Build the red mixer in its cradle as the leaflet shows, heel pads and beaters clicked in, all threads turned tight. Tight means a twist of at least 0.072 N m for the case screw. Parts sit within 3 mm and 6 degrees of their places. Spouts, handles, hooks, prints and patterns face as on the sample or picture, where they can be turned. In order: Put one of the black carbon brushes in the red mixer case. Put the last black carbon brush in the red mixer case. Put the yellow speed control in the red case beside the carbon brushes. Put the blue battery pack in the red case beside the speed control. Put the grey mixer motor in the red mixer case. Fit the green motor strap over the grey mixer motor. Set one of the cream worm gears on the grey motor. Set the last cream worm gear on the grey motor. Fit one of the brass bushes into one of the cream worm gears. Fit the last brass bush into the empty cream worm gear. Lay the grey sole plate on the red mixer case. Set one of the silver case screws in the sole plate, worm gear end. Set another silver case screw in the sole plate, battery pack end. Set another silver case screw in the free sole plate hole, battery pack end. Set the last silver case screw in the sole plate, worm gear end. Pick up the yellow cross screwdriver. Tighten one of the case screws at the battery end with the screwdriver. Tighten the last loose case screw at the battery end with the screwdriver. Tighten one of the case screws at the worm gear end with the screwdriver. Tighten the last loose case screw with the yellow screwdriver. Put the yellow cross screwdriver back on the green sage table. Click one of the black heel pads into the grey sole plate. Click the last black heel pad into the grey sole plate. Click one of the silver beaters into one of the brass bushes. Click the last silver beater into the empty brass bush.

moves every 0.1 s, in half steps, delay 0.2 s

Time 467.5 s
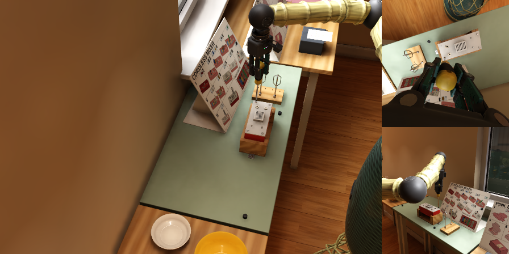C548 R552776574502600495416499446031e663743608

R499506498500606500500
R499506498500604500500
R499506498500602500500e513502500
R500506500500602500500
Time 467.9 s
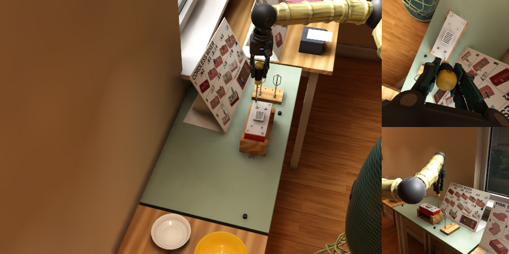C548 R552776574498600495402499520031e665743608

R498506501500602500500
R497506499500602500500e502498499
R499506498502602499500
R500506500502602499500
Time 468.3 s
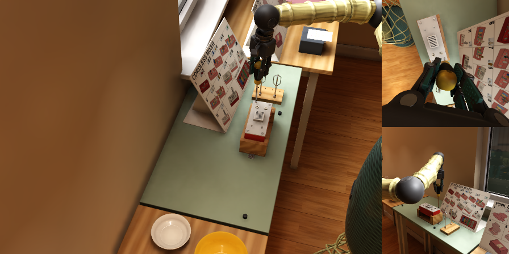C548 R552776574495600497441499581031e667742608

R500506500500602500500e500498500
R500506500500604500500
R498506501501604497500
R498506501501602497500e487496500
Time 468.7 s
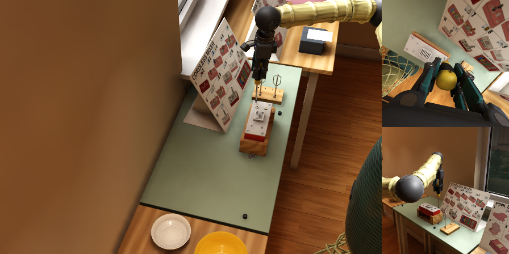C548 R552776573494600501512499599031e668741608

R499506498502602499500
R502506499500602500500
R500506500500604500500e489496499
R500506500499606498500
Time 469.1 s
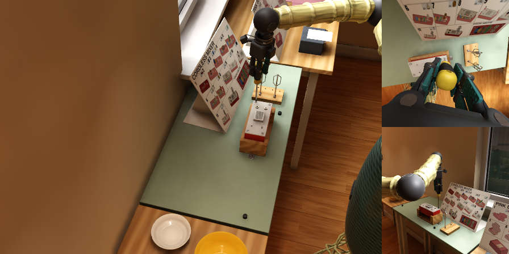C548 R552777573497600505576499565031e665740608

R500506500499606498500
R500506500500606500500e491494499
R501506497502604499500
R499506498499572498500
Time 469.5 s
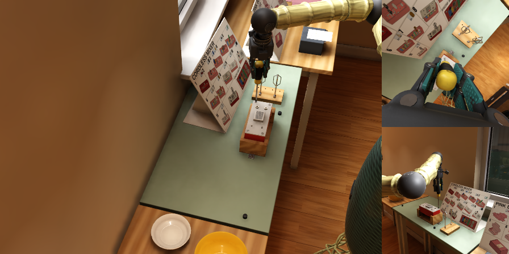C548 R552777574501600506599500484031e663737608

R500506500499530498500
hold
R502506499500502500500
hold
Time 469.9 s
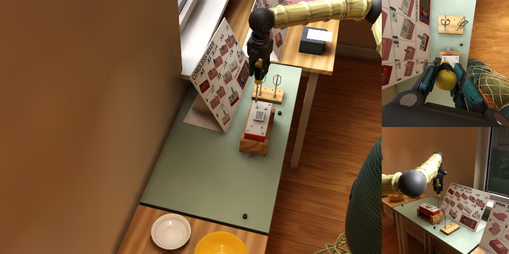C548 R552777573503600505584500446031e662736607

hold
R498500501499504498500e496506501
R498492501
R500490500500472500500
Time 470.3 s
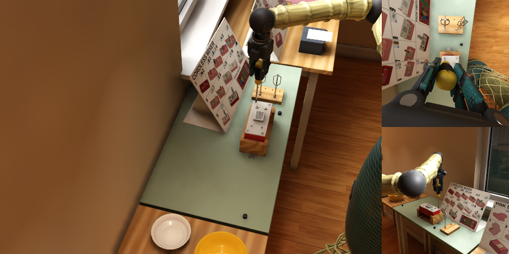C548 R552777573503600505584500446031e663736607

R501490497501428502500
R501494497500404500500e507508502
R499498498500398500500
R497502499498396501500
